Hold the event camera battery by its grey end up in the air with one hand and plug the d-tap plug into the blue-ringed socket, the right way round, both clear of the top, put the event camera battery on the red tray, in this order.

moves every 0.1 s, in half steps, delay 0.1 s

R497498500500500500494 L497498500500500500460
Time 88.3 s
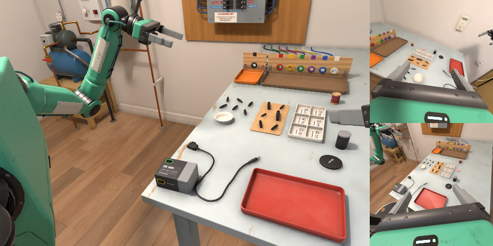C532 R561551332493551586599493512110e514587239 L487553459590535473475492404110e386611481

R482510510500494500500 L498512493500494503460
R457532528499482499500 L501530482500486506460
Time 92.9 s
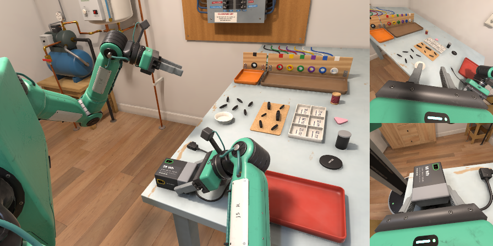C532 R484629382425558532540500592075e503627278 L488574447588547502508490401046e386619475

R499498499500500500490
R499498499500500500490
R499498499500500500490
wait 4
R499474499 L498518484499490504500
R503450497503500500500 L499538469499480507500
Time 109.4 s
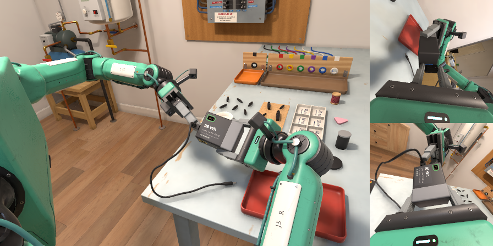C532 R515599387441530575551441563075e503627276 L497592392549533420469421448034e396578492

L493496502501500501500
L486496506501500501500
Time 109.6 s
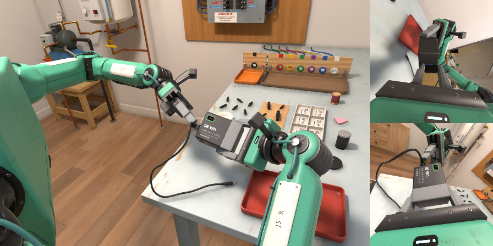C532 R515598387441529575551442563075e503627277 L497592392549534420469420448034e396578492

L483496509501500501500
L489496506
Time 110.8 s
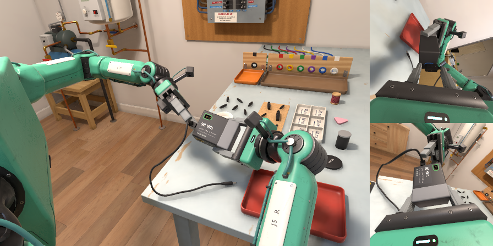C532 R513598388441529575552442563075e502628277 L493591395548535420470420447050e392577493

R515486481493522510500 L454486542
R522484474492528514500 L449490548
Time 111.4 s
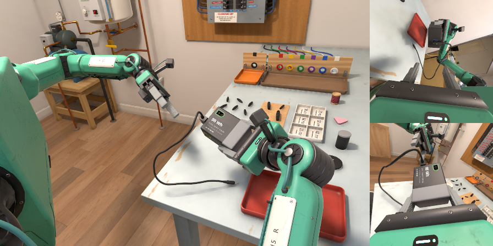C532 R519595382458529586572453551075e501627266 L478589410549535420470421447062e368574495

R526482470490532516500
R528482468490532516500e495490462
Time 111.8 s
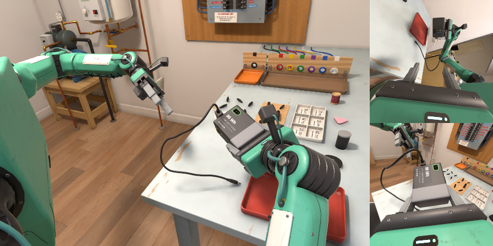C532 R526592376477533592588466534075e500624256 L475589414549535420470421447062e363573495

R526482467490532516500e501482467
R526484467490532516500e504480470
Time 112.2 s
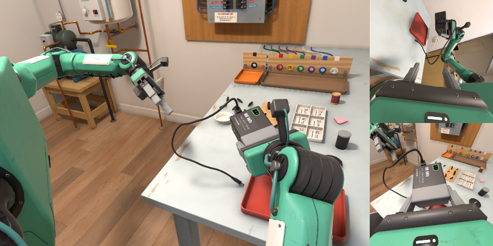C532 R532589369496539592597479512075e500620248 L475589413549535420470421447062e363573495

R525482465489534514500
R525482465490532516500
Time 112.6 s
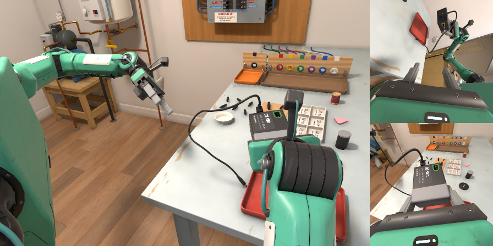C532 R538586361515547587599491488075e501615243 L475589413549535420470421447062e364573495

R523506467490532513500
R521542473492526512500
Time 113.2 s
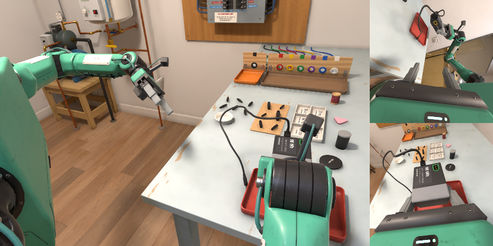C532 R545601354531557576593500462075e496616238 L475589413549535420470421447062e364573495

R500572500
R499540499
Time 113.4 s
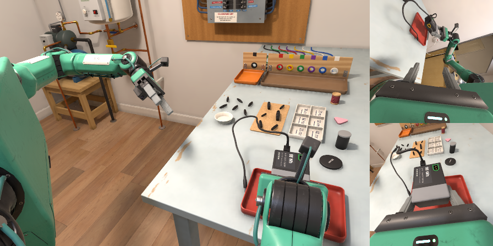C532 R546611354531557576593501462075e492620236 L475589413549535420470421447062e364573495

R497510500
hold
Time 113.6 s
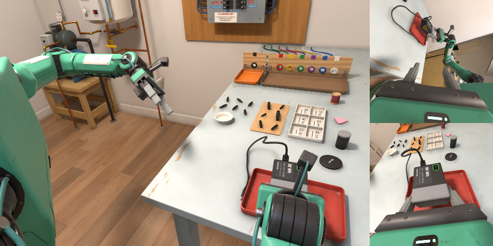C532 R546617354531557576593500462075e489622235 L475589413549535420470421447062e364573495

hold
hold
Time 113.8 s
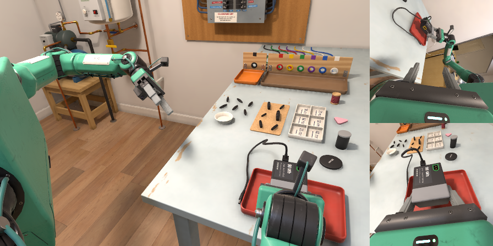C532 R546617354531557576593500462075e490622236 L475589413549535420470421447062e364573495

hold
hold
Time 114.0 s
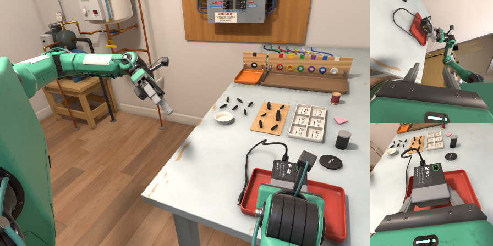C532 R546617354531557576593500462075e490622236 L475589413549535420470421447062e364573495

R499494499501500499500
hold
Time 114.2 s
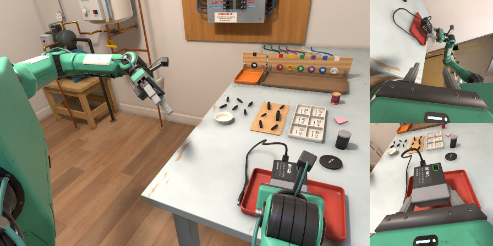C532 R546617354531557576593500462075e490622236 L475589413549535420470421447062e364573495

hold
R497514497
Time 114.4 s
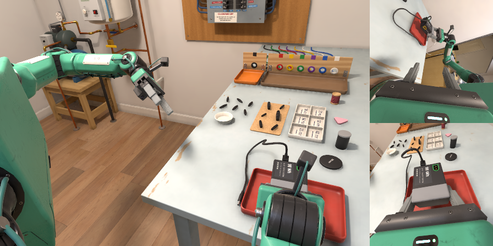C532 R546617354531557576593500462075e490622236 L475589413549535420470421447062e364573495

R497536497503500497500
R497546497
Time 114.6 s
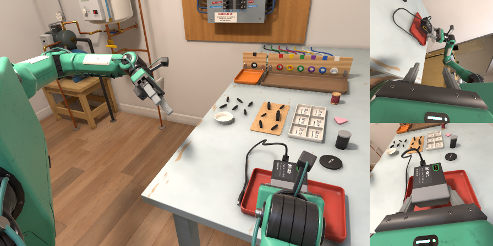C532 R546618354531557576593500462075e489622235 L475589413549535420470421447062e364573495

R497540497
R497528497
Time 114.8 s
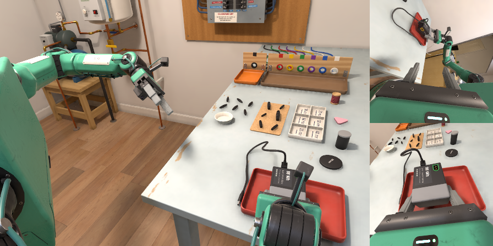C532 R546624354531556576593499462075e486624234 L475589413549535420470421447062e364573495

R497518497
R499506499
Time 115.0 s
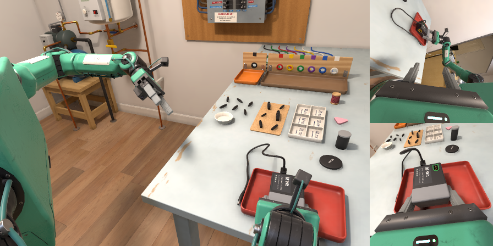C532 R546628354531556576593500462075e485625234 L475589413549535420470421447062e364573495

hold
hold
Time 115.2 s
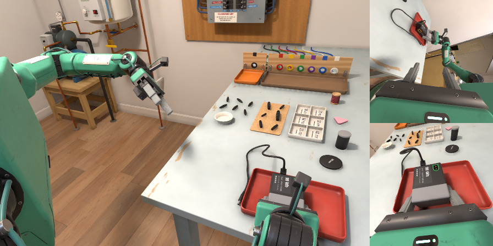C532 R546628354532555577593499462075e484625234 L474588413549535420470421447062e364573495

R499506499499500501517
hold
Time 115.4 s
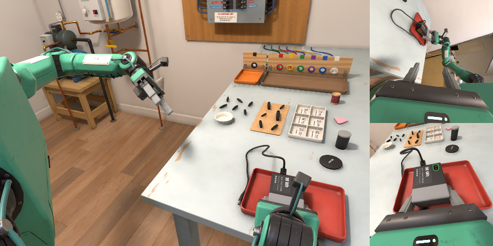C532 R546628354532555577593499462075e484625234 L474589413549535420470421447062e364573495

hold
hold
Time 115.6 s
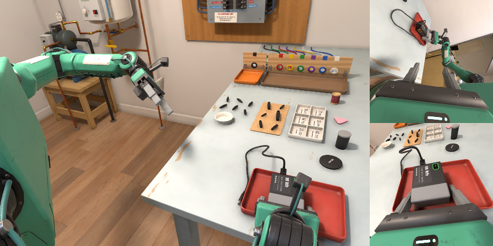C532 R546629354531556577593500462092e484625234 L475589413549535420470421447062e364573495

R497498497
R494482489
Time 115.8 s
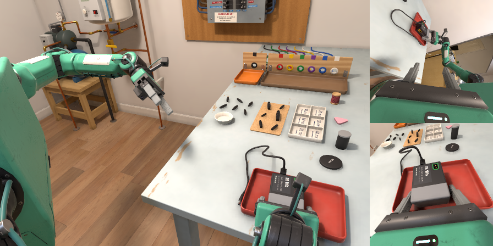C532 R546629354531556577593500462092e484625234 L475589413549535420470421447062e364573495

R490462476
R485446466
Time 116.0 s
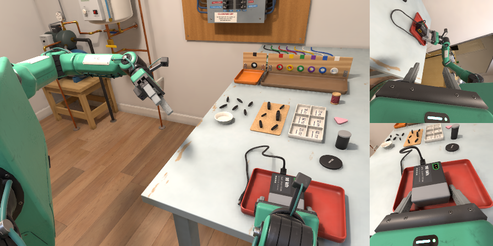C532 R545627353531556577593500462092e484625233 L475589413549535420470421447062e364573495

R484438462500500500512e504470470
R484432462
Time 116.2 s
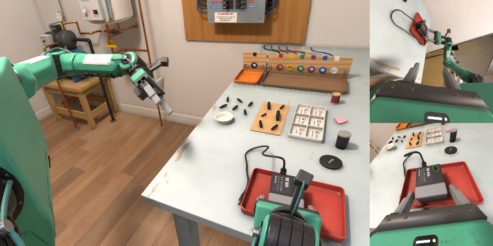C532 R544622350531556577593500462092e484621230 L475589413549535420470421447062e364573495

R484428465
R487430468
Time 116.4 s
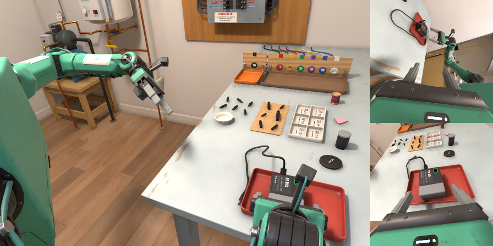C532 R542615345532556577592500462104e485618226 L475588413549535420470421447062e364573495

R488436472
R491458480
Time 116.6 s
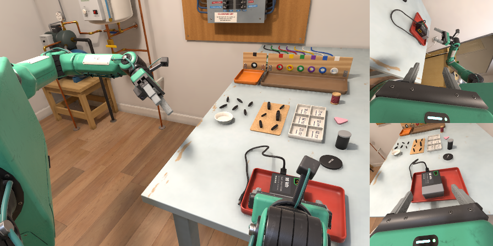C532 R541607342532556576592500462104e486613223 L475588413549535420470421447062e364573495

hold
hold
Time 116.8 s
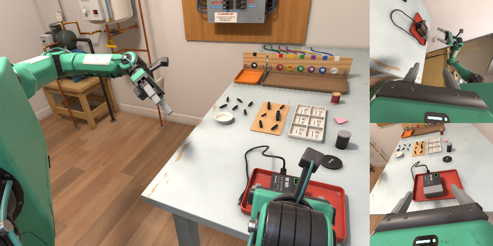C532 R540602340532556576592500462104e486610221 L475588413549535420470421447062e364573495

hold
hold
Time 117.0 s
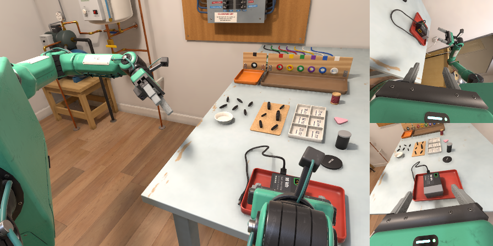C532 R540602339531556576592500462104e486610221 L475589413549535420470421447062e364573495

hold
hold
R499500499
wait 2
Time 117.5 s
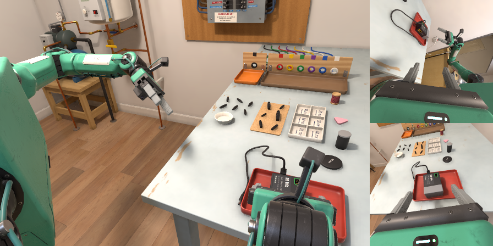C532 R540602339531556577593500462104e486610221 L475589413549535420470421447062e364573495

hold
hold
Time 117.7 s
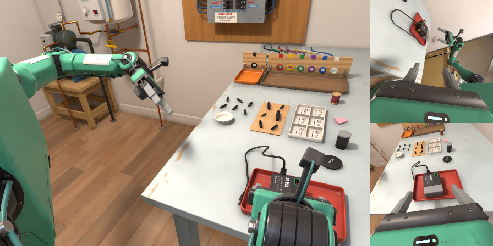C532 R540602339531556577593500462104e486610221 L475588413549535420470421447062e364573495

hold
hold
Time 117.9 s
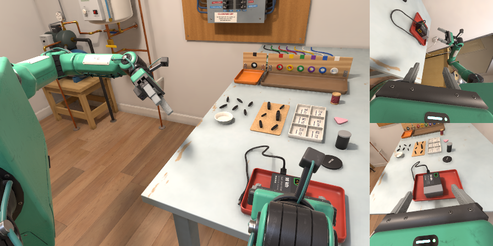C532 R540602339531556577593500462104e486610221 L475588413549535420470421447062e364573495

hold
hold
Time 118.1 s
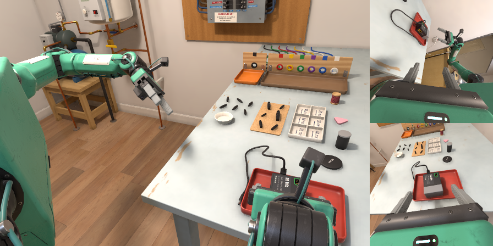C532 R540602339531556577593500462104e486610221 L475588413549535420470421447062e364573495

hold
hold
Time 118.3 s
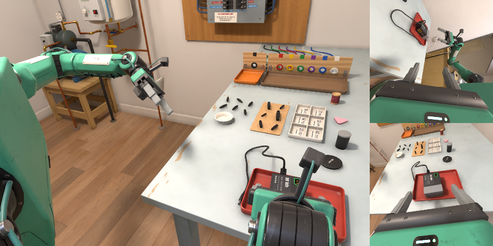C532 R540602339531556577593500462104e486610221 L475588413549535420470421447062e364573495

done
